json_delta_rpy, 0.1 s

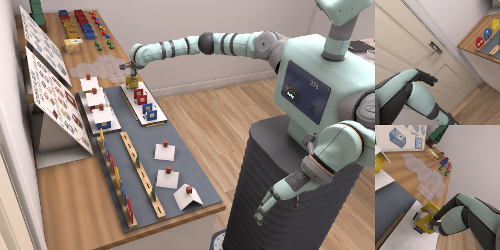R 429 -655 85, 0 -6 -100, -13 -99 6, 0, tips 13 33 104, 14 44 105, 5 37 55. L 405 315 285, 0 0 -100, -100 0 0, 81, tips 13 10 103, 18 -89 104, 3 -90 105. Base. Camera 813 634 849, -37 -70 -60, -91 41 8

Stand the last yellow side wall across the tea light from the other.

{"right": {"position": {"x": 0.2, "y": 0.3, "z": -0.9}, "rotation": {"roll": -0.2, "pitch": 0.1, "yaw": 0.0}}}
